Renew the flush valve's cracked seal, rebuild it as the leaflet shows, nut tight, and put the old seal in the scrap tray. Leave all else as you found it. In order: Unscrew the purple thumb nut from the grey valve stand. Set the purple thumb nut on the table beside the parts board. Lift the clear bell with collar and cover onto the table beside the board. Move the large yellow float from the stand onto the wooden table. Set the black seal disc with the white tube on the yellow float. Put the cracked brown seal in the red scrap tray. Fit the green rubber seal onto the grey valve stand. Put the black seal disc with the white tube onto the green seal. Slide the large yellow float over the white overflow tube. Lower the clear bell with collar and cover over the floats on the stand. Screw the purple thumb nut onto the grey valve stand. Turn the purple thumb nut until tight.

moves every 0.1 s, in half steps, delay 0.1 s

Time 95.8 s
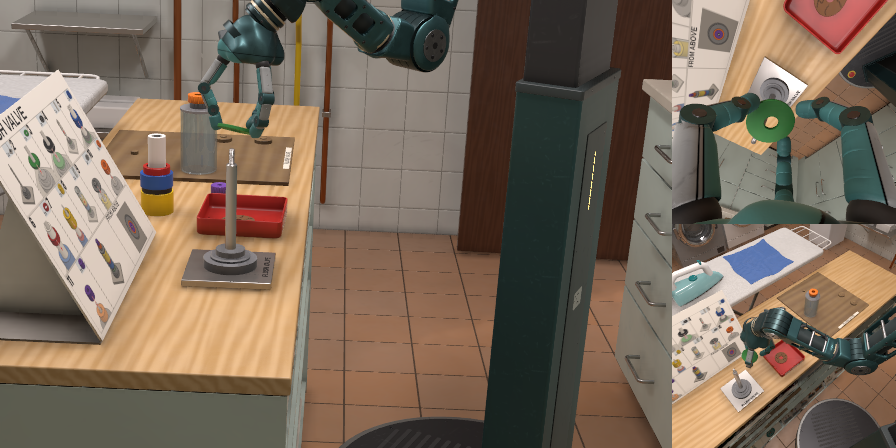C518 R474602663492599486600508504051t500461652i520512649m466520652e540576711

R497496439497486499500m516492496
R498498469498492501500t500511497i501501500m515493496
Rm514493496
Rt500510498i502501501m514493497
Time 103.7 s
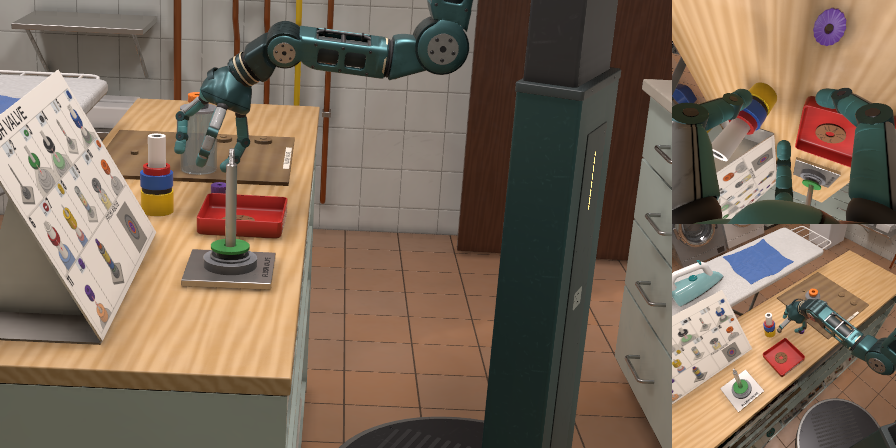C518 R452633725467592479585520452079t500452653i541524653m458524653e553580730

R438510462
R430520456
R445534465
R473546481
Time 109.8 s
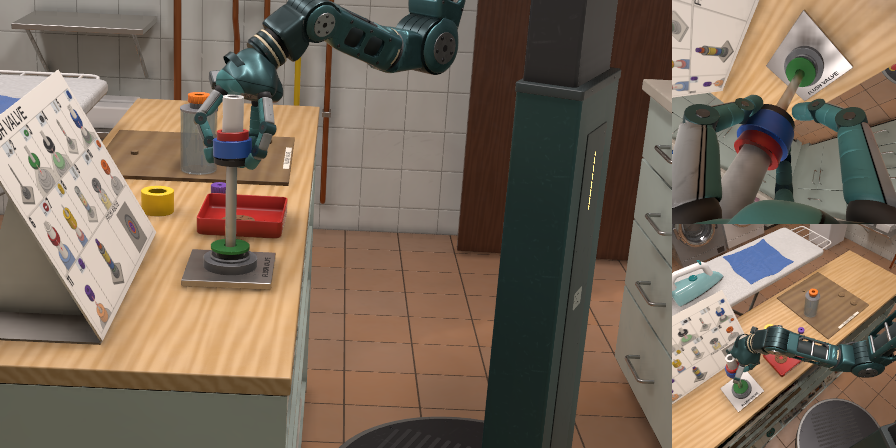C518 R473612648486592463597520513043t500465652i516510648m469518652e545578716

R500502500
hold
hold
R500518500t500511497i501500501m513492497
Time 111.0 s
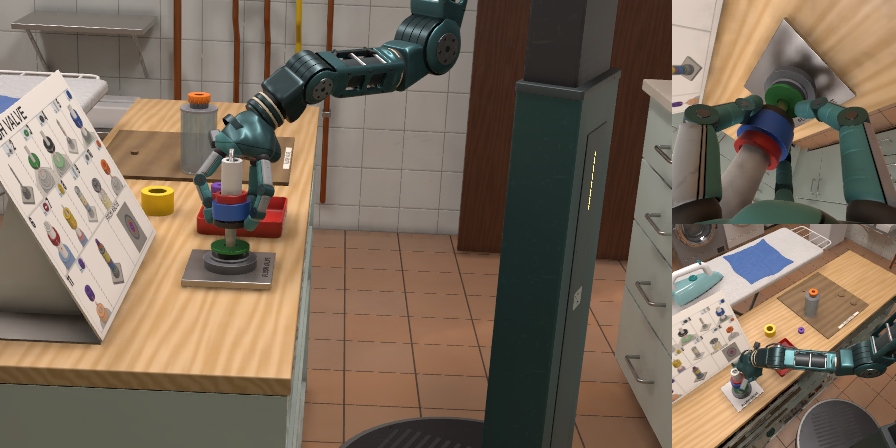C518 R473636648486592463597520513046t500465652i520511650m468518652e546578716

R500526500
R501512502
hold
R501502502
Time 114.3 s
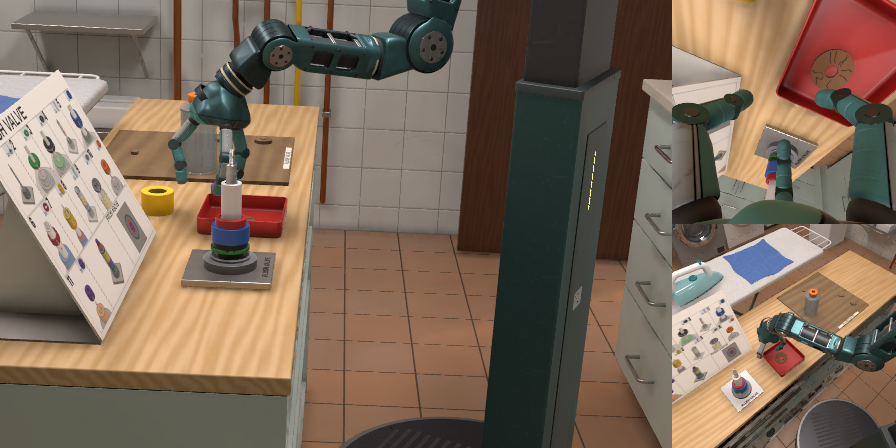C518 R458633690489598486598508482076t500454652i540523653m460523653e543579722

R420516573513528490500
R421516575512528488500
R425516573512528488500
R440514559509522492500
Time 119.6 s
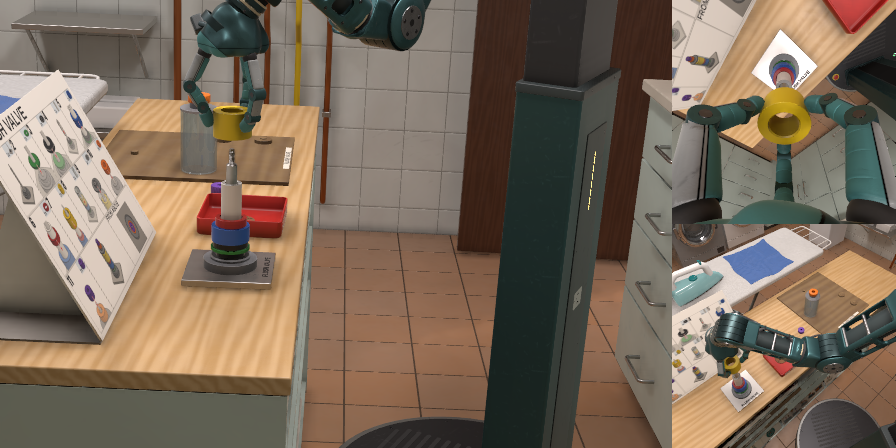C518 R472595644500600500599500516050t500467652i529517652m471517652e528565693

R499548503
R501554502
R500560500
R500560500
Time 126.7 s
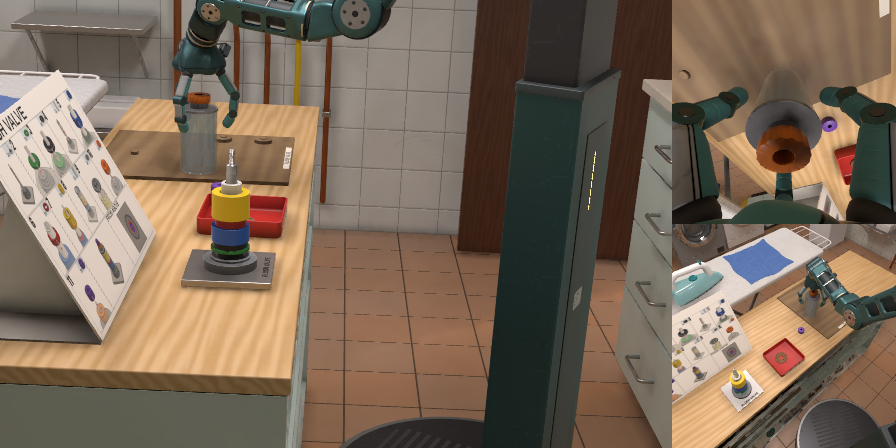C518 R445629773500600500556500417087t500448652i545526652m455526652e519569741

hold
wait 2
Rt500503500i498499500m502499500
Rt500509500i493496500m507496500
Rt500512500i490494500m510494500
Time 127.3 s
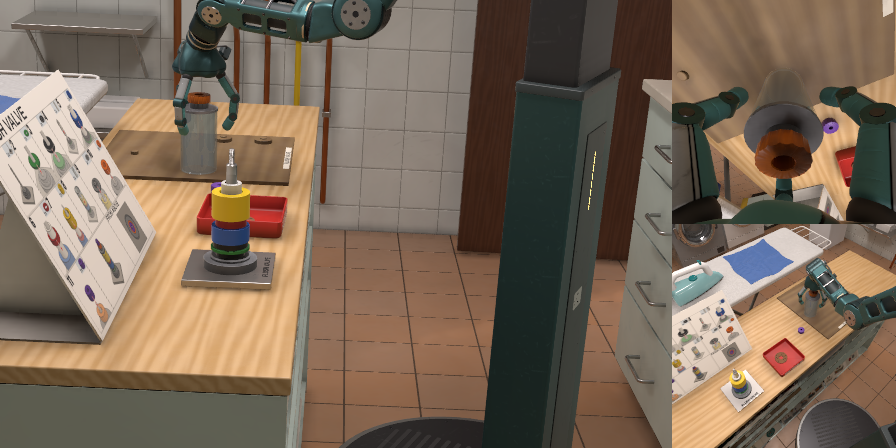C518 R445629773500600500556500417086t500449652i545526652m456526652e519569741

Rt500512500i490494500m510494500
Rt500512500i490494500m510494500
Rt500502499i497499499m503499499
Rt500506497i491495497m509495497
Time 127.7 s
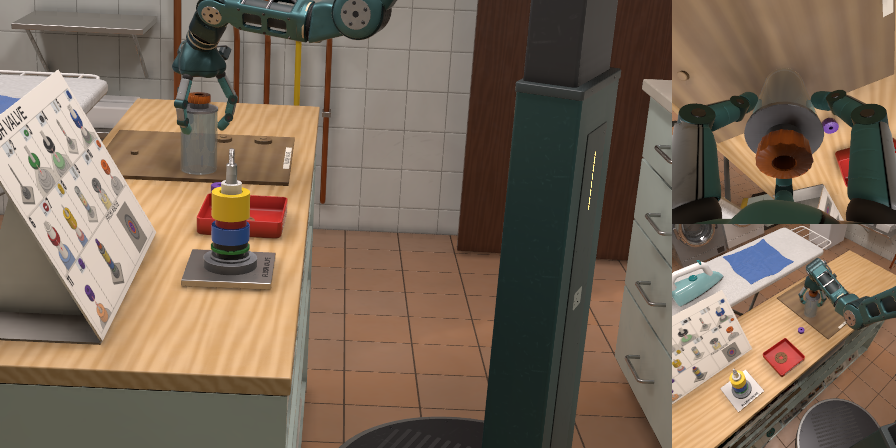C518 R445629773500600500556500417065t500460653i536521653m464521653e519569741

Rt500512496i485491495m516491495
R500496500t500513497i483491495m517490495
R500482500m516491495
R501466495500498500500
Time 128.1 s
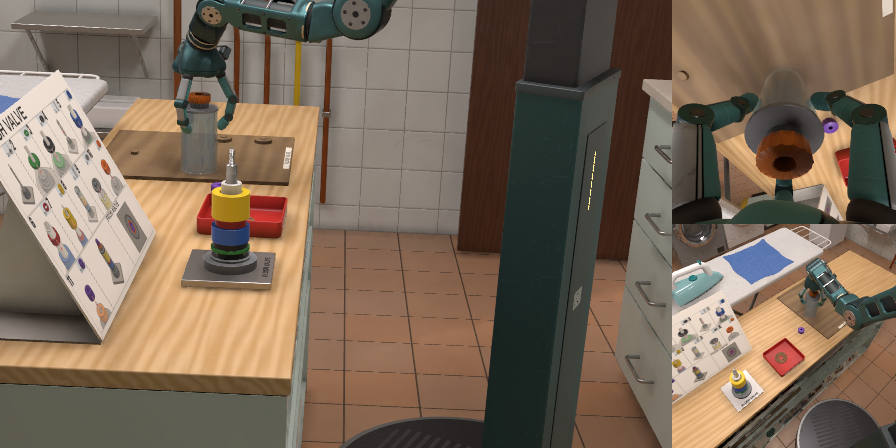C518 R445629773500600500556500417064t500461652i535520652m465520652e519569741

R504452472500492500500
R511442444500486500500
R516442421500480500500
R519448407500476500500
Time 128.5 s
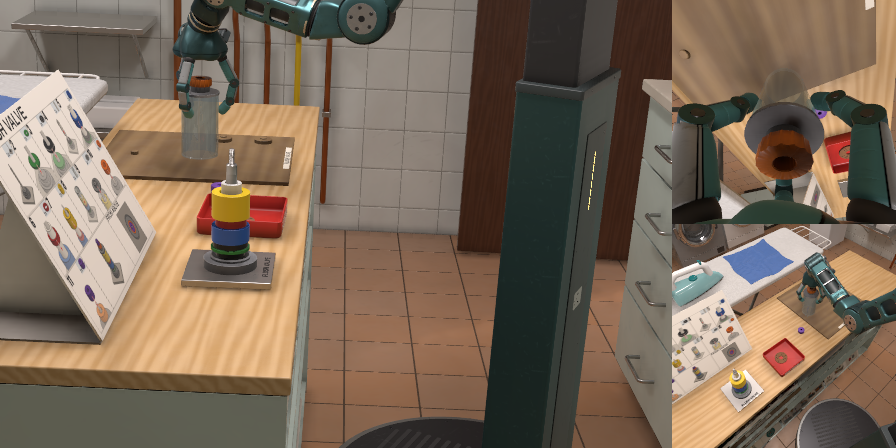C518 R447619765500600500562500422064t500461652i535520652m465520652e521571739

R521458399499474498500
R521460399499474498500
R520462400499474498500
R520464397499474498500
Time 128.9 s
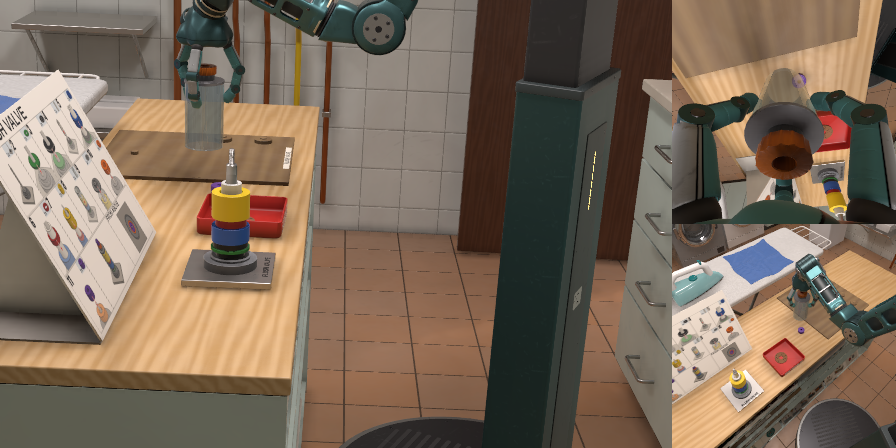C518 R451610745500600500575501434064t500461652i535520652m465520652e526573732

R520464397499474498500
R520462397500474500500
R520462397500474500500
R521464399499474498500
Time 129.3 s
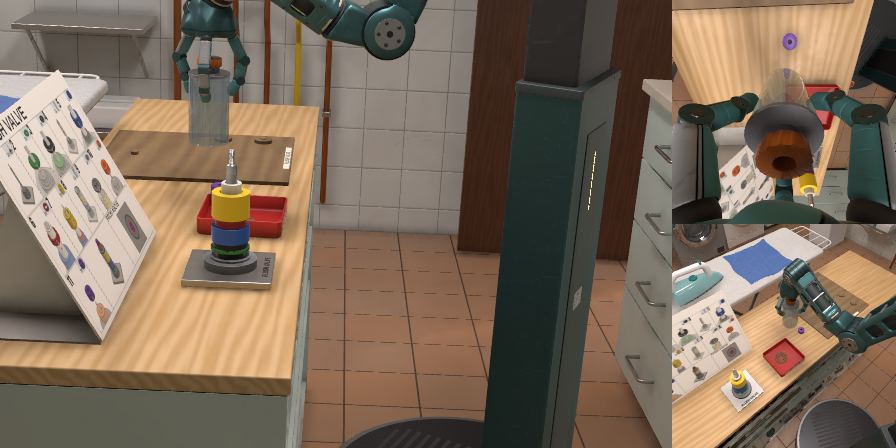C518 R455602724499600501586501450064t500461652i535520652m465520652e529574725

R520464397497474499500
R519462398497474499500
R520462397499474498500
R521462399500474500500
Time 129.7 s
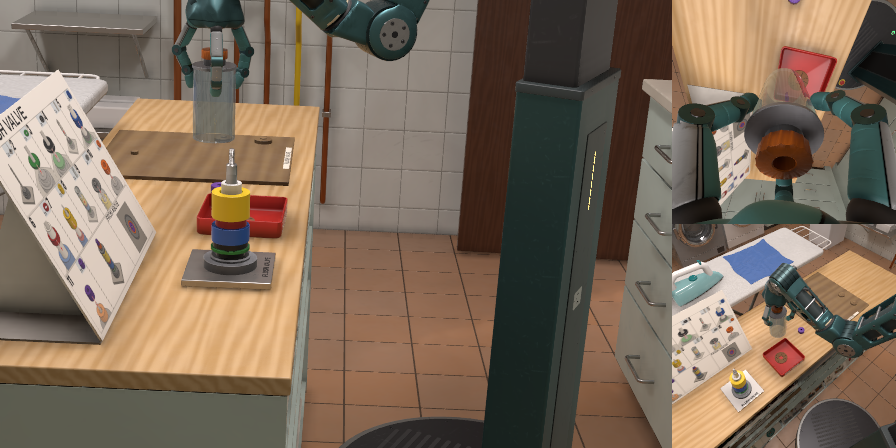C518 R460594702500600500594500467064t500461652i535520652m465520652e528573718

R521462399500474500500
R520462400499474498500
R521464399499474498500
R520464397497474499500
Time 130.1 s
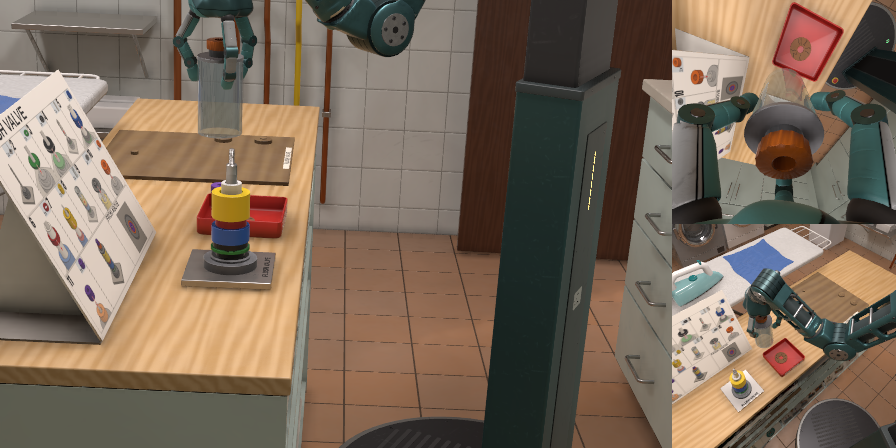C518 R464587681500600501599500485064t500461652i535520652m465520652e525570708

R520466397498476501500
R520468397498476501500
R522474396500474500500
R521480399499474498500
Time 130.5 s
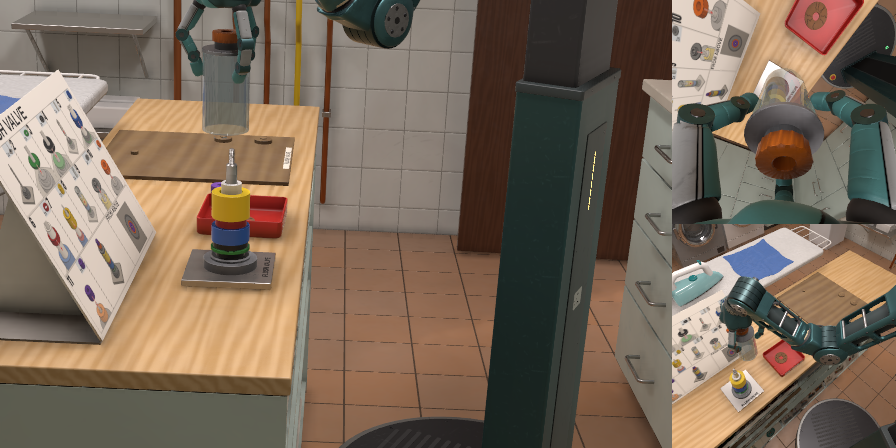C518 R468580660500600501600500503064t500461652i535520652m465520652e524565697

R518488420499480498500
R512496446498488501500
R507500473498494501500
hold
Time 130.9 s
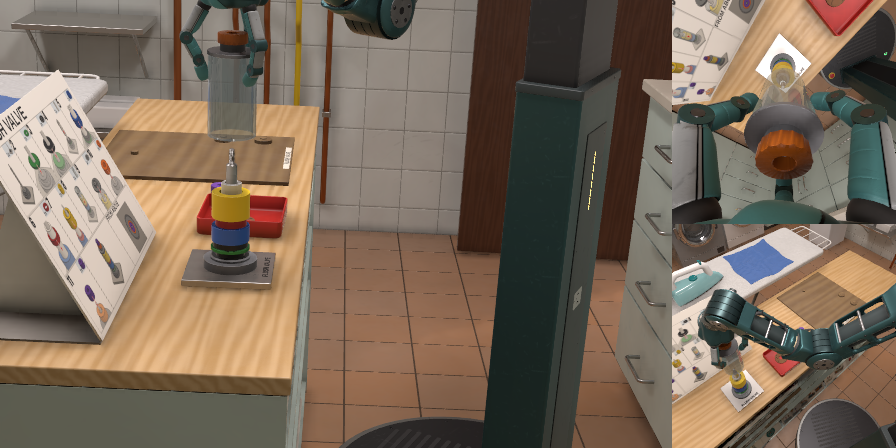C518 R471579644500600501599500516064t500460652i535520652m465520652e524560688

hold
hold
hold
R500516500
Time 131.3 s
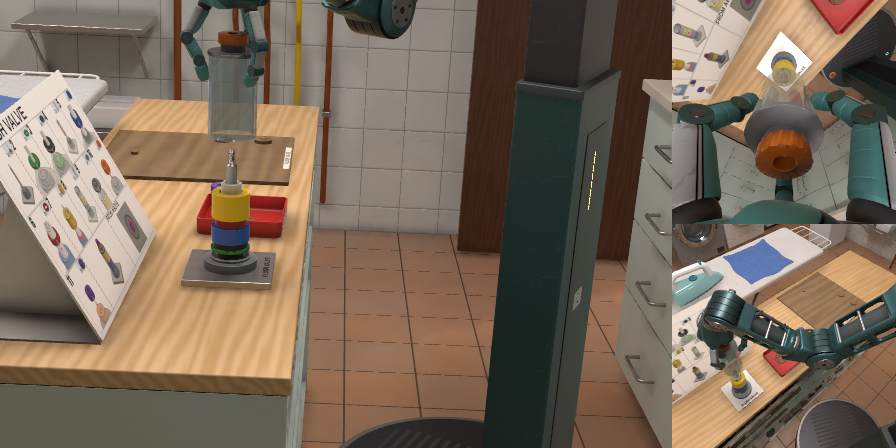C518 R472579644500600500599500516064t500460652i535520652m465520652e524560687

R500532500
R501548502
R501554502
R501560502
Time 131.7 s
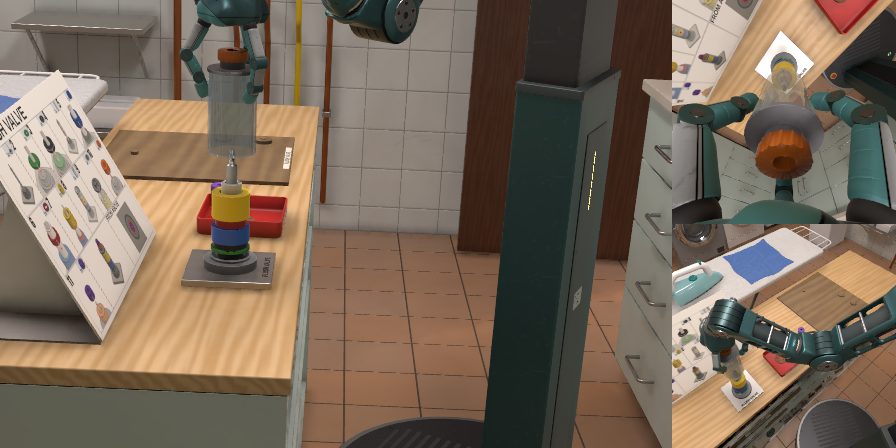C518 R472586644500600500599500516064t500460652i535520652m465520652e526562689

R500562500
R500566500
R501570502
R501570502
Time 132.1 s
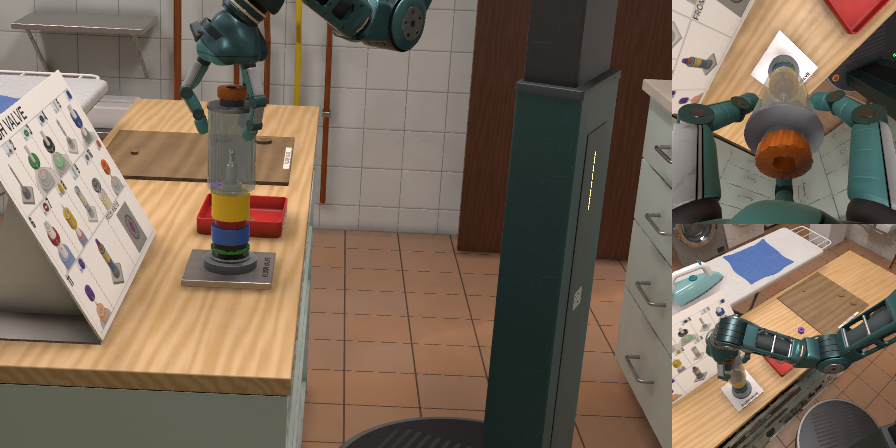C518 R472600644500600501599500516064t500460652i535520652m465520652e529565693

R501570502
R500570500
R500570500
R500560500
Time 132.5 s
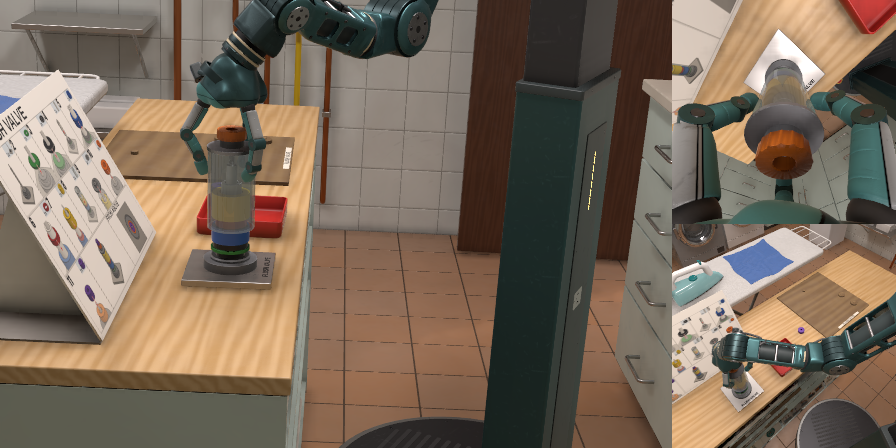C518 R472615644500600501599500516064t500460652i535520652m465520652e531568696

R500548500
R501534502
R501522502
hold
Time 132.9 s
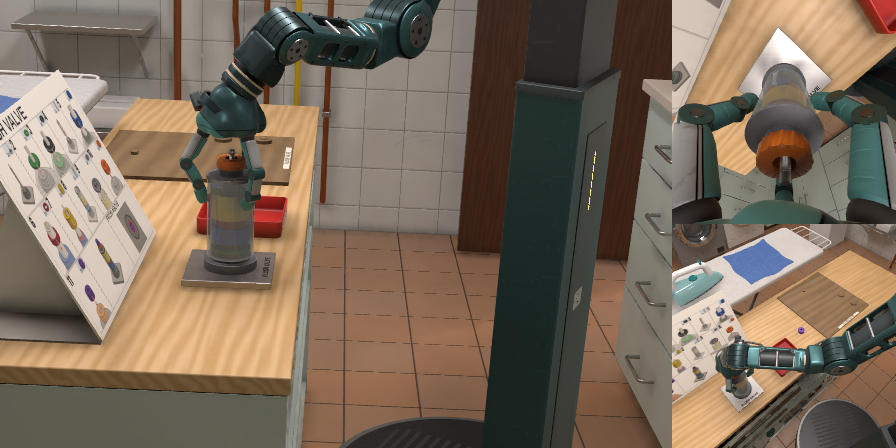C518 R472624644500600500599500516064t500460652i535520652m465520652e532569697

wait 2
R500500500t500509498i488493497m512493497
Rt500503499i496498499m504498499
Rt500499500i501500500m499500500
Rt500499500
Rt500498500i501501500m499501500
Rt500498500i502501500m498501500
Rt500494500i505503500m495503500
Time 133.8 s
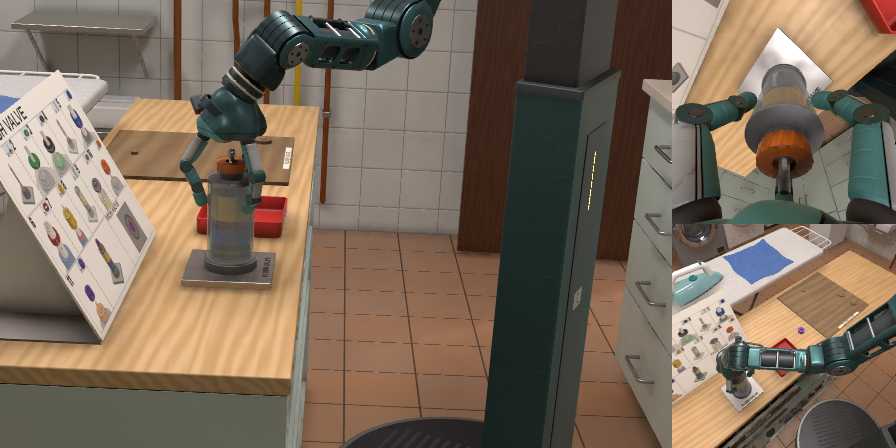C518 R472625644500600500599500516069t500458652i537521652m463521652e532569697

Rt500490500i508505500m492505500
hold
hold
hold
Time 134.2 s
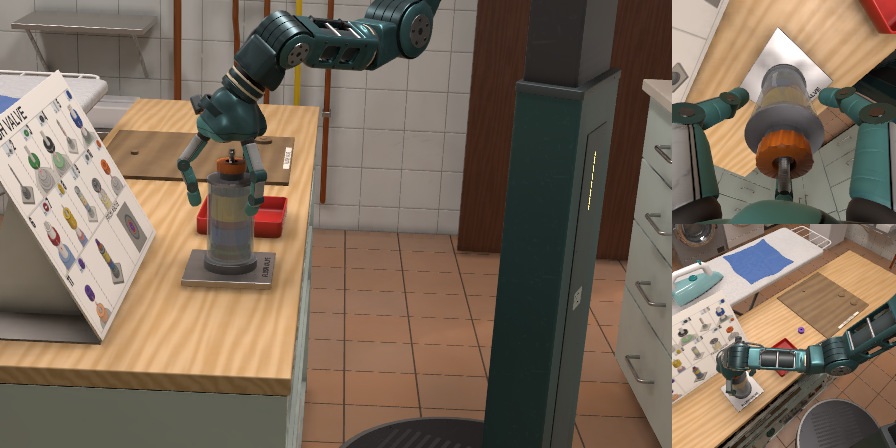C518 R472625644500600500599500516086t500448652i544526652m456525652e532569697

hold
R500496500
R500478500
R500454500
R500424500
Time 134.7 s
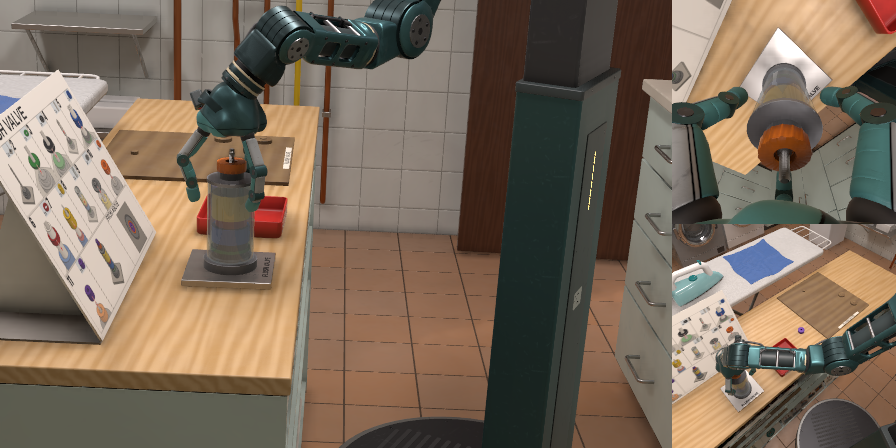C518 R472622644500600500599500516088t500448652i545526652m455526652e532569697

R500402500
R501398502
R502414508500502500500
R502450534501508497500
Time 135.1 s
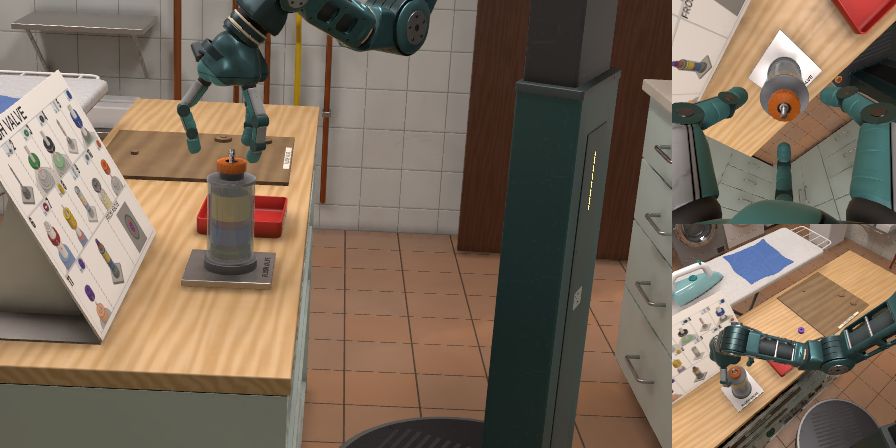C518 R472603644499600500599501516088t500448652i545526652m455526652e530567695

R503486563501514497500
R506518589502518499500
R507536603500522500500
R505548606500524500500
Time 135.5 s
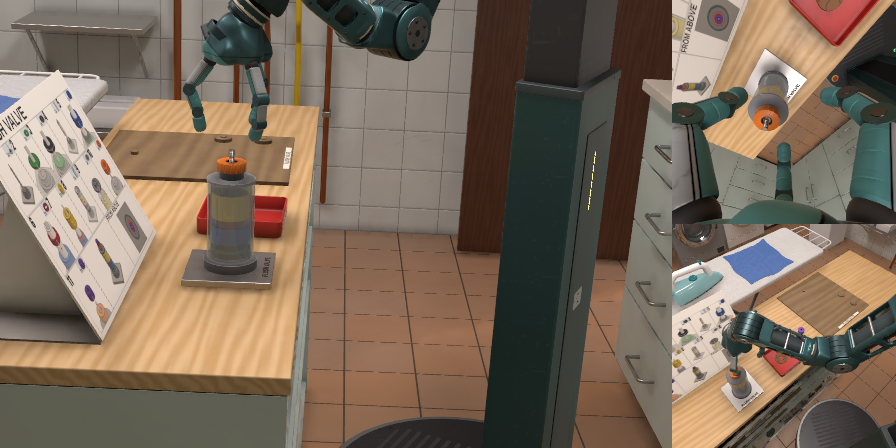C518 R473601658500600500600500505088t500448652i545526652m455526652e532570700

R502550606500524500500
R498550603502524499500
R494550604502524499500
R491552603503524501500
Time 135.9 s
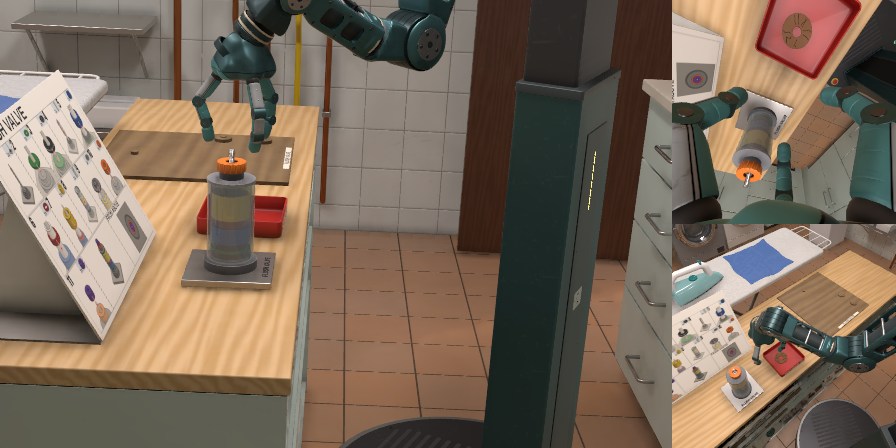C518 R473611680500600499599500488088t500448652i545526652m455526652e539576714

R490552604501526502500
R485550604501528502500
R482550603500528500500
R477550602502528499500
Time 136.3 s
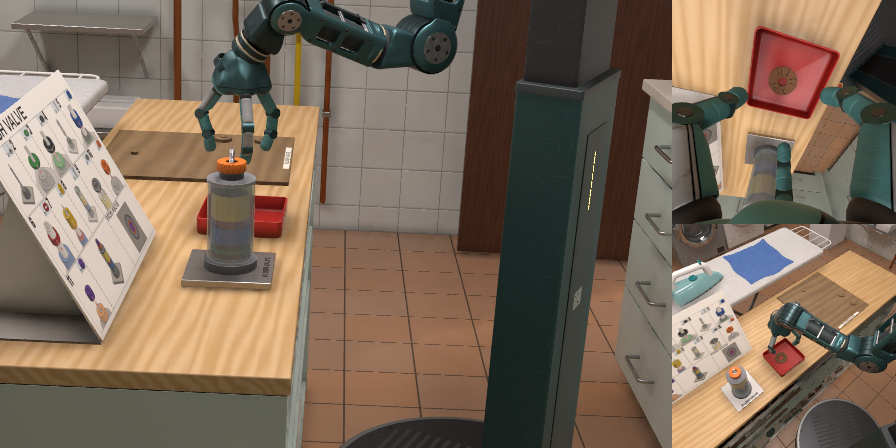C518 R470622702500600499595500469088t500448652i545526652m455526652e545579723

R474550601503528501500
R470550599501530502500
R469550600501530502500
R466550599501530502500
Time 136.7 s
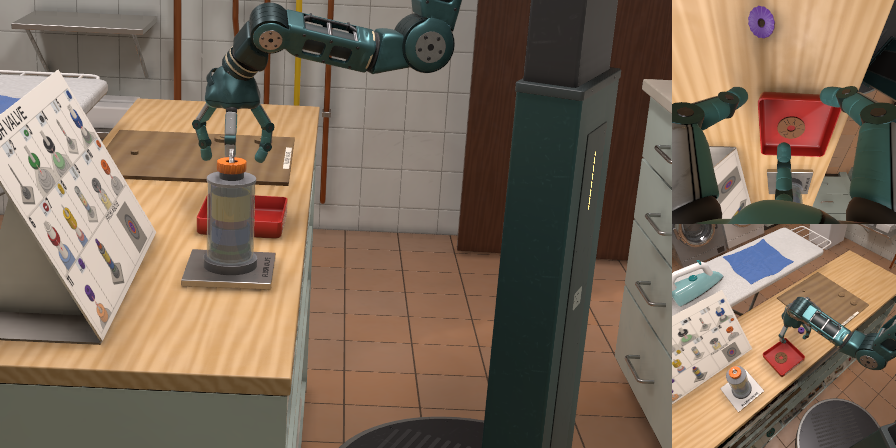C518 R465633723501600499587499450088t500448652i545526652m455526652e545579727

R467548594503530501500
R475538575503524501500
R482526552501516502500
R491514528501508502500
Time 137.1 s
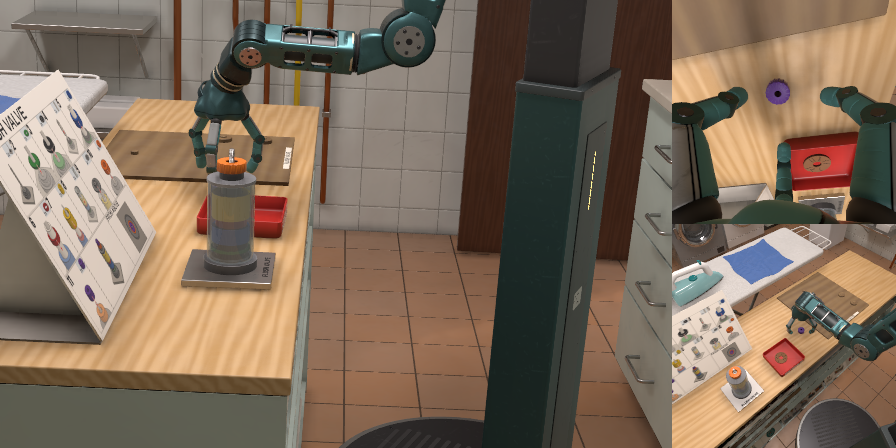C518 R459642741501600499576499435088t500448652i545526652m455526652e538578730

hold
hold
hold
R499516498t500503500i497499500m503499500
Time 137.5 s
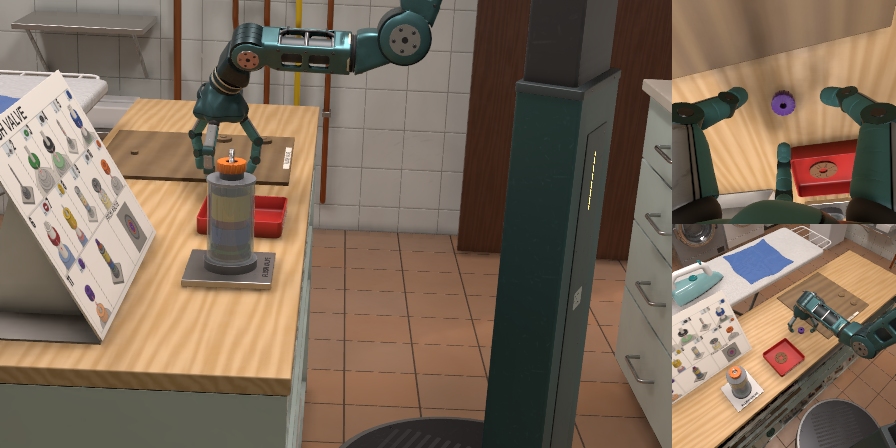C518 R458643743500600500574500433088t500448652i545526652m455526652e537577731

R497532499t500509500i493496500m507496500
R498538501t500512500i489494500m511494500
R498530501t500512500i490494500m510494500
R500518500t500512500i490494500m510494500
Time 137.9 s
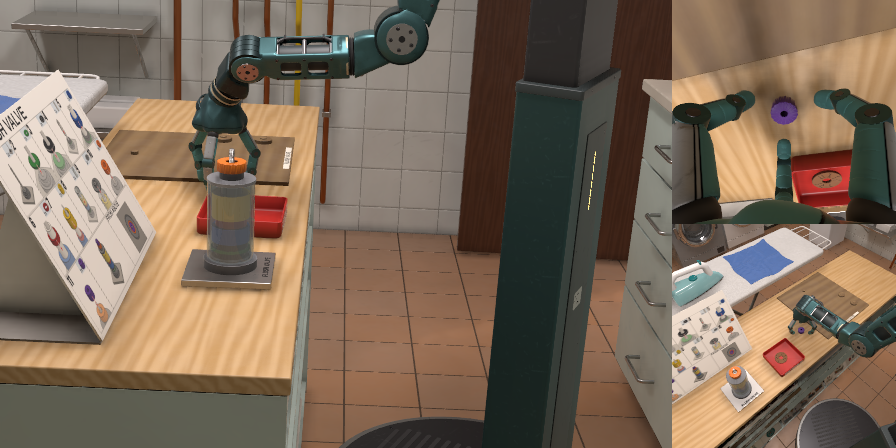C518 R458649743500600500574500433069t500458652i538522652m463521652e536577731

Rt500501500i499499500m501499500
Rt500504499i494496499m506497499
R500500500t500502500i499499500m501499500
Rt500504500i496498500m503498500
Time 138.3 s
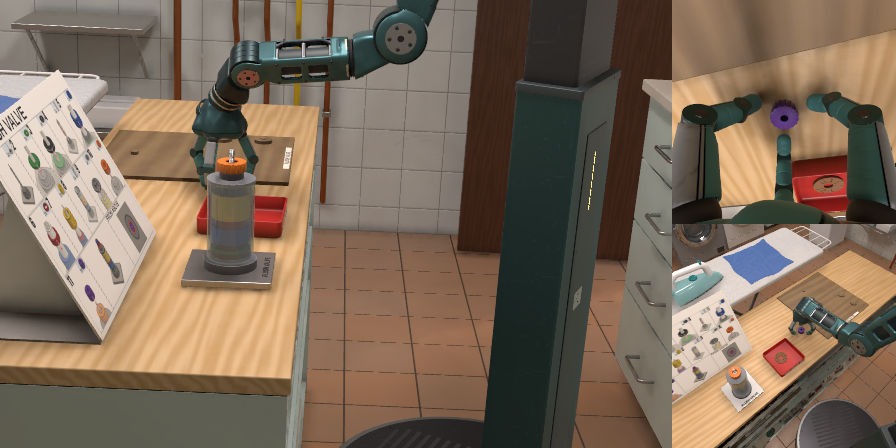C518 R458650743500600500574500433054t500465652i531518652m469518652e535577731

Rt500499500i499500500m500500501
Rt500504499i494496499m506496499
Rt500503500i498499500m502499500
Rt500509501i494496501m506496501
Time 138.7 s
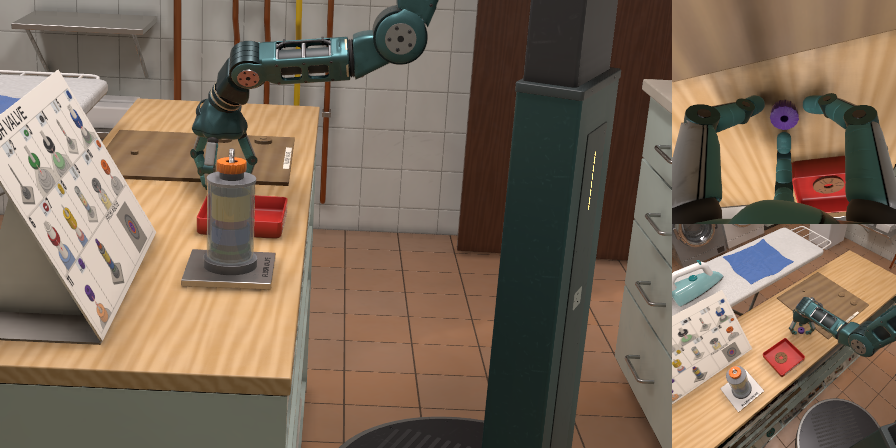C518 R458651743500600500574500433046t500468652i527516652m473516652e535577731

Rt500510501i491495501m509495501
Rt500511500i490494500m510494500
Rt500512500i489494500m512493500
Rt500503498i495497497m505497497
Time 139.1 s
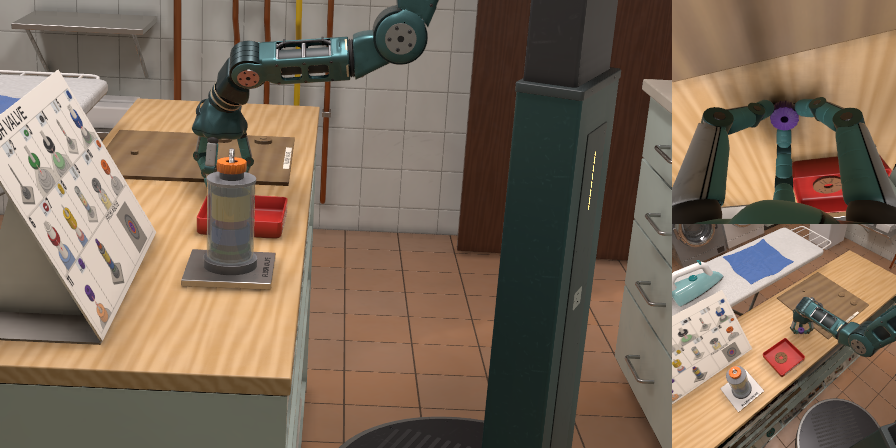C518 R458651743500600500574500433028t500479653i520511653m480511653e535577731

Rt500507495i489494493m511494493
Rt500512492i483490489m517490489
R500500500t500512494i484491491m516491491
R500486500i485491492
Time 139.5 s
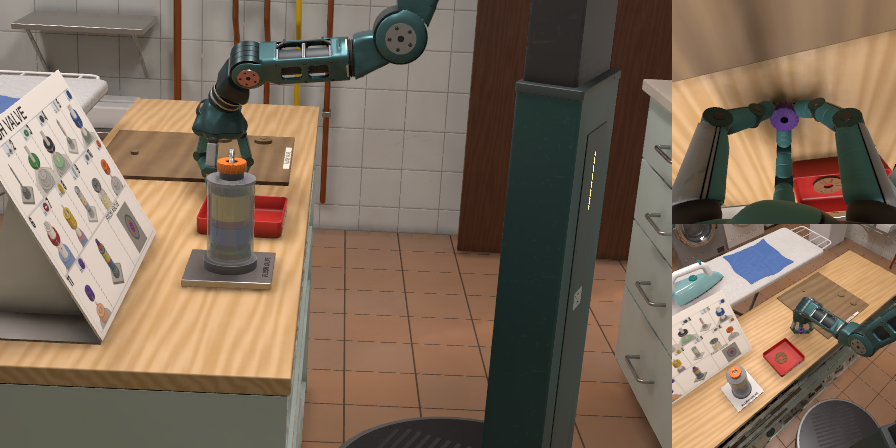C518 R458651743500600500574500433026t500480651i519511652m482511652e535577731

R502468496
R504450475500494500500
R508436447500486500500
R511432424502478499500
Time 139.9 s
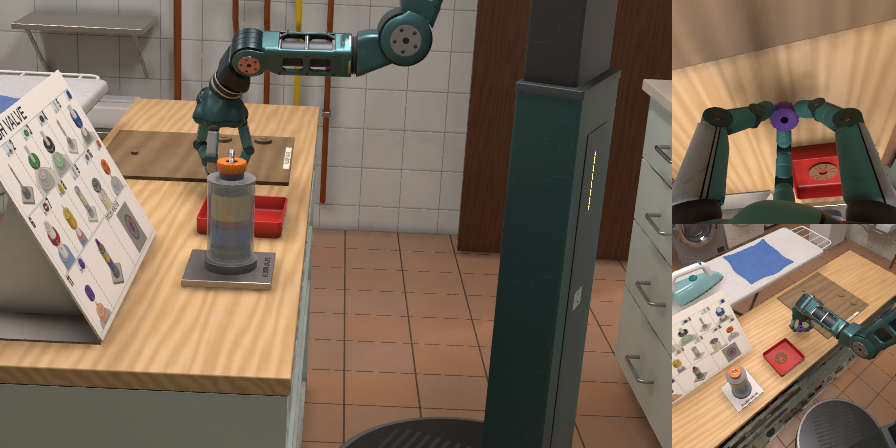C518 R459643740500600500576500435026t500480651i519511652m482511652e537577730

R513438408502476499500
R514444401499474498500
R514446399499472498500
R514448399499472498500
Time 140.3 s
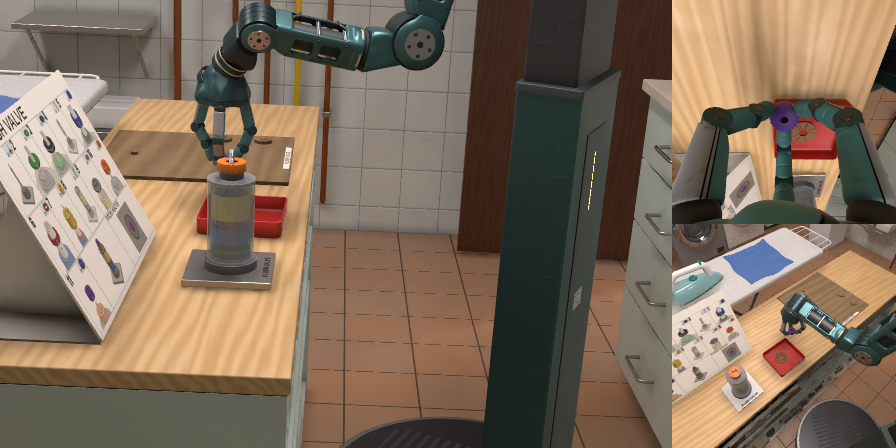C518 R461630721500600501586501449026t500480651i519511652m482511652e541578726

R513448397499472498500
R512448395497472499500
R513448397497474499500
R514450399499474498500
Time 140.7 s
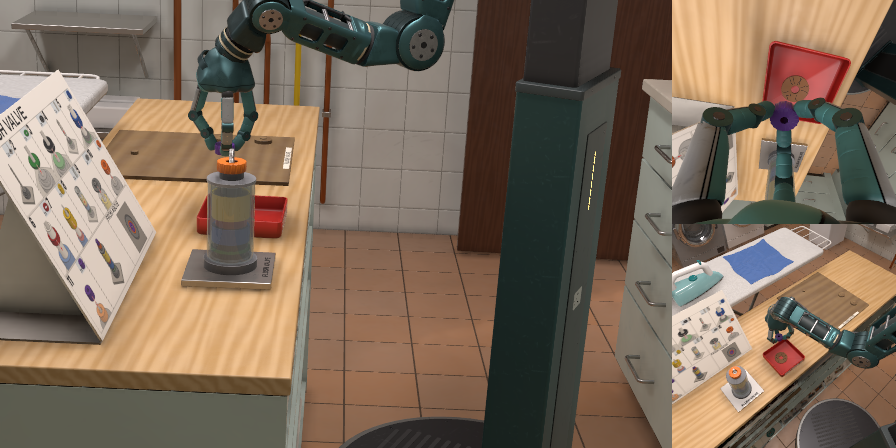C518 R464619699500600501595501468026t500480651i518511652m482511652e540578721

R512450400500472500500
R513450397500472500500
R513448397499472498500
R513450397499474498500
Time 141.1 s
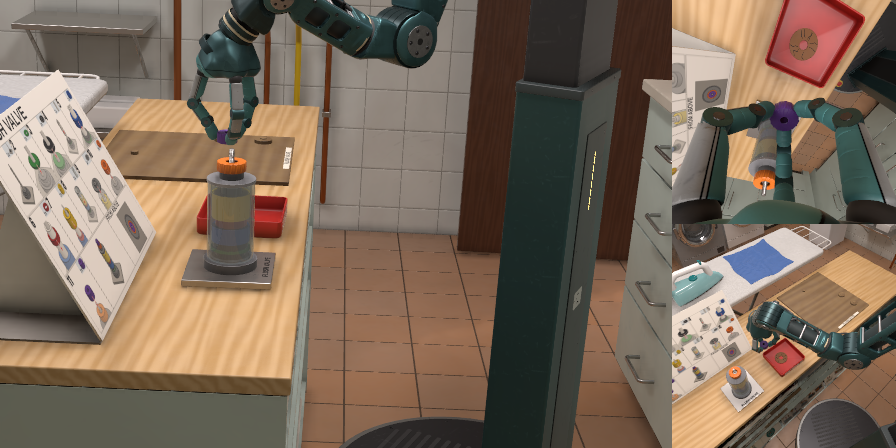C518 R467609678499600501599501487026t500480651i518511652m482511652e536575713

R513454397497474499500
R516460393497474499500
R516468393500474500500
R512480411500478500500
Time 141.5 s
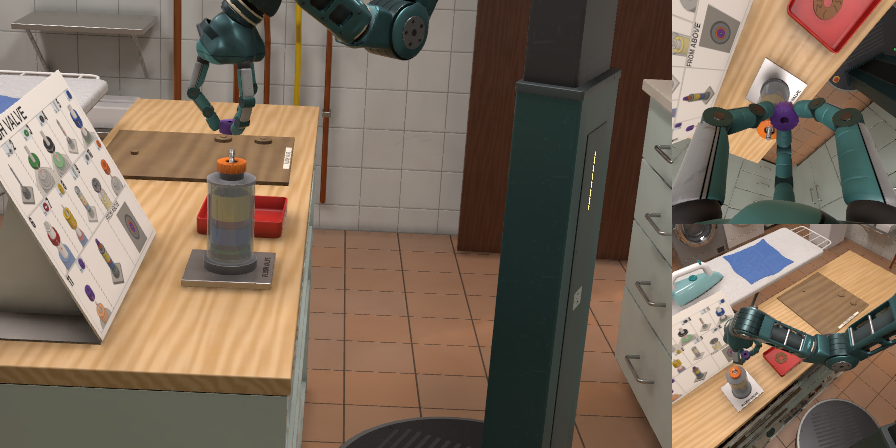C518 R470600656500600500600500506026t500480651i518511652m482511652e531570701

R508492435500484500500
R505498465497492499500
R502500487
hold
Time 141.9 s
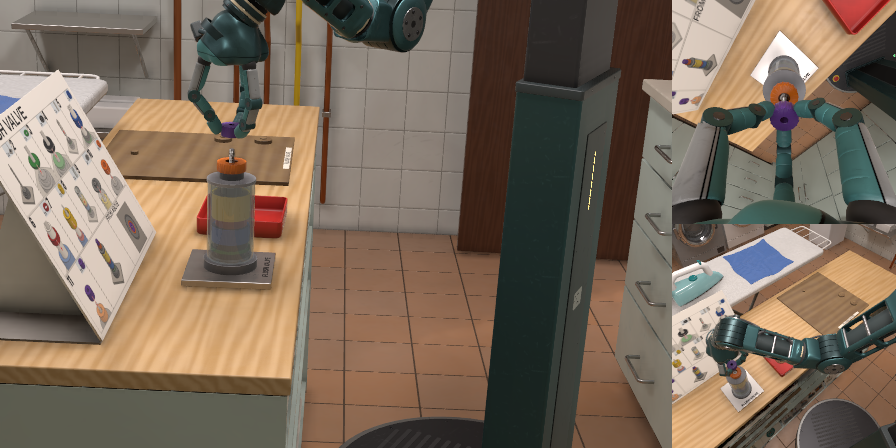C518 R472598644500600500599500516026t500479651i518511652m482511652e529565693

hold
hold
hold
R500506500
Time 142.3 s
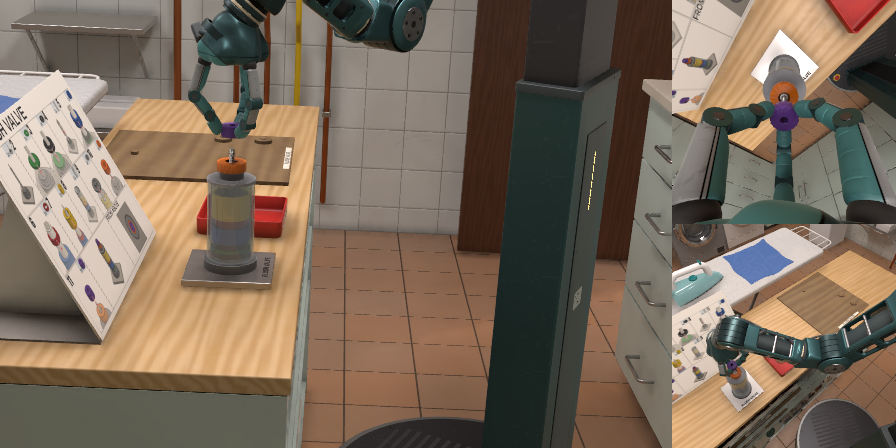C518 R472598644500600500599500516026t500479651i518511652m482511652e529566693

R500514500
R498520501
R498520501
R500516500
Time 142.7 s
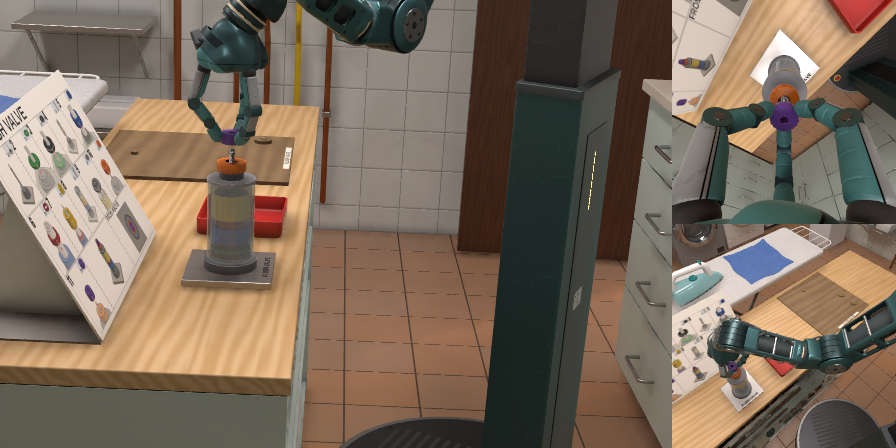C518 R472601644500600500599500516026t500479651i518511652m482511652e529566694

R500516500
R500516500
R500514500
R500510500
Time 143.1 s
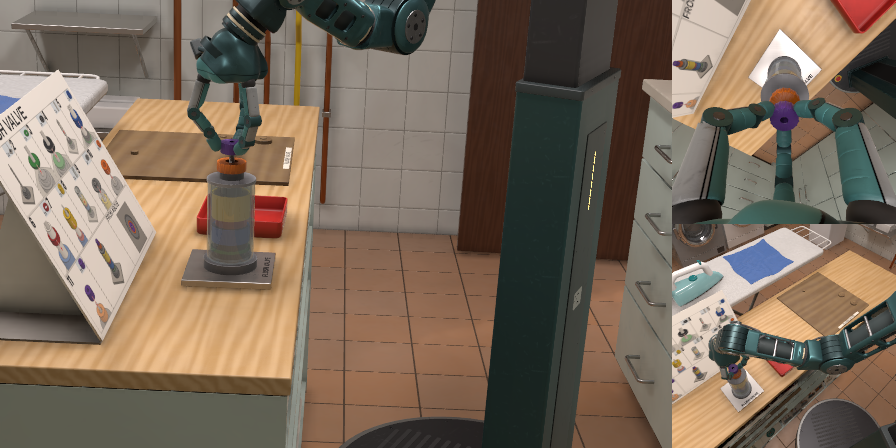C518 R472605644500600500599500515026t500479651i518511652m482511652e530567695

R500508500
hold
hold
R500500500
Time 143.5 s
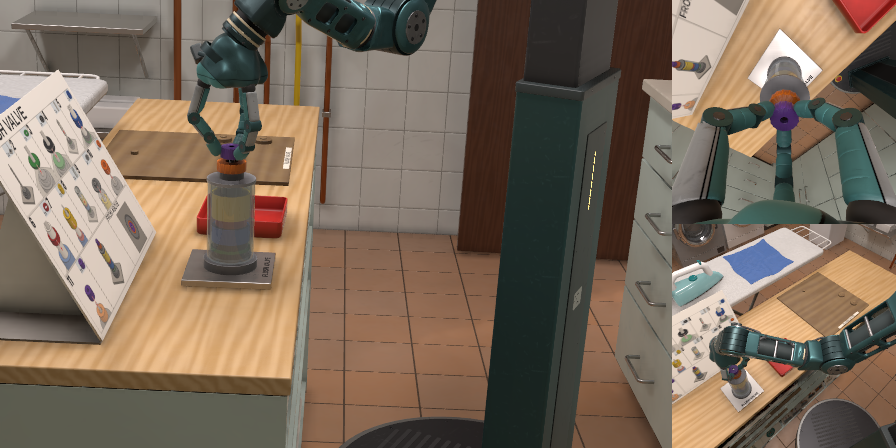C518 R472606644500600500599500516026t500480651i519511652m482511652e530567695

hold
Rt500509497i489493495m511493495
R503500501t500503499i496497498m504498498
R504500502t500499500i501500500m499500500
R508500502i501501500
R510502501t500499500i501501500m499501500
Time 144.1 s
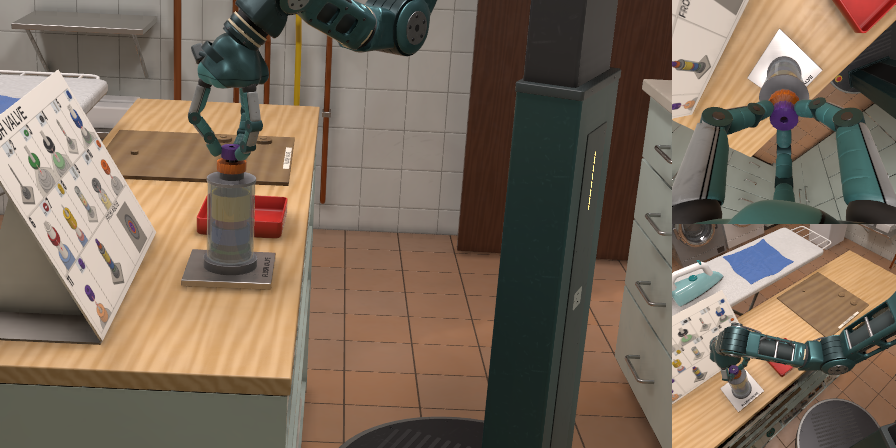C518 R472606644500600500599500515029t500477652i520511652m480511652e531567695

R515502502t500499499i502501500m498501500
R521502504t500496499i505503500m494503500
R524502505t500491499i510506500m490506500
R525504504t500486498i514508500m486508500
